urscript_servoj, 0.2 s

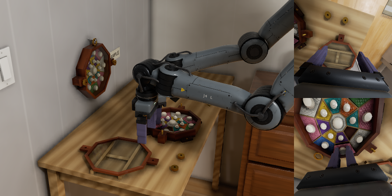R joints 35 -4 -10 44 -15 -79 -16, 597 -139 51, -1 0 -100, -66 76 0, 21. L joints 24 -6 -13 74 0 -99 15, 556 109 138, 0 0 -100, 0 100 0, 94. Torso joints 632. Base. Camera 258 1069 719, 27 -87 -42, -96 -30 0
servoj([0.6155, -0.0684, -0.1787, 0.7692, -0.2540, -1.3858, -0.2795]) # right
rq_move(197) # right
servoj([0.4252, -0.1092, -0.2349, 1.2889, -0.0029, -1.7272, 0.2614]) # left
rq_move(0) # left
set_torso([0.632])
set_base([0.000, 0.000, 0.0000])

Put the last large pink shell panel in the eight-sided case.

servoj([0.6400, -0.0714, -0.1914, 0.6942, -0.2384, -1.3325, -0.2863]) # right
rq_move(254) # right
set_base([0.000, 0.000, 0.0001])
